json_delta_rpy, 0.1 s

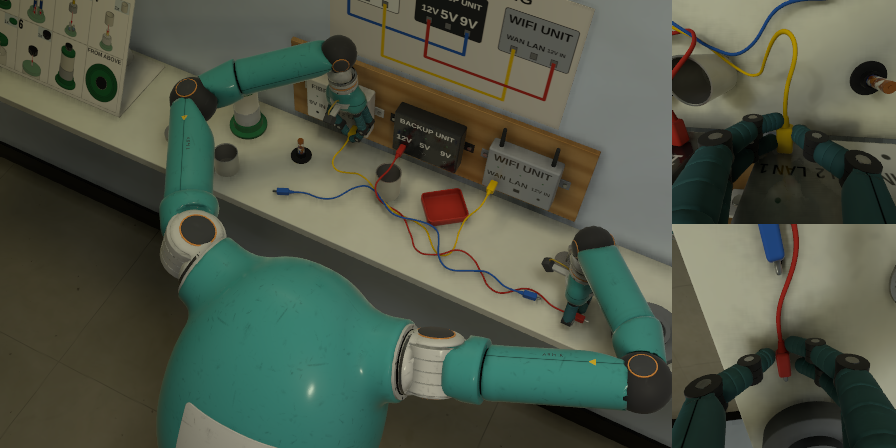R 426 -410 17, 3 -6 -100, 100 -6 3, 13, tips 0 -17 145, 12 9 147, -12 18 147. L 569 163 108, 7 -10 -99, 5 99 -10, 8, tips 0 15 144, 12 -8 146, -12 -12 146. Base. Camera -583 -409 1567, 51 27 -81, 47 -88 0

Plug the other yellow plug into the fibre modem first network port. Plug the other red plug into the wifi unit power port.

{"right": {"position": {"x": 0.6, "y": 0.3, "z": 1.3}, "index": {"index_x": 0.0, "index_y": 3.0, "index_z": 0.0}, "middle": {"middle_x": 0.0, "middle_y": -1.6, "middle_z": -0.2}}, "left": {"position": {"x": -2.7, "y": 0.3, "z": 1.2}, "rotation": {"roll": -0.1, "pitch": 0.9, "yaw": -0.1}, "grip": 0.00}, "base": {"forward": 0.4, "left": 0.0, "turn_left": 0.0}}
